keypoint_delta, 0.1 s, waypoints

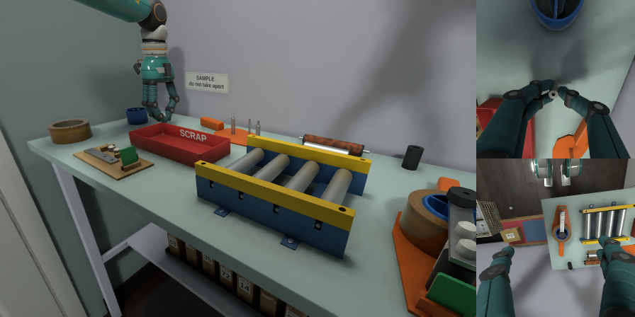R 218 -78 138, 0 100 -1, -79 0 61, 126, tips 0 -75 146, 12 74 147, -12 74 147. L -199 154 602, 0 100 0, 54 0 84, 4, tips 0 11 145, 12 -10 146, -12 -9 147. Base. Camera 190, 0 42 91, 100 0 0

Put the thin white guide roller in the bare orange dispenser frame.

R500500499500501502500499502 L502466498497499499502499507t500495498i500502499m500504498 B501500500
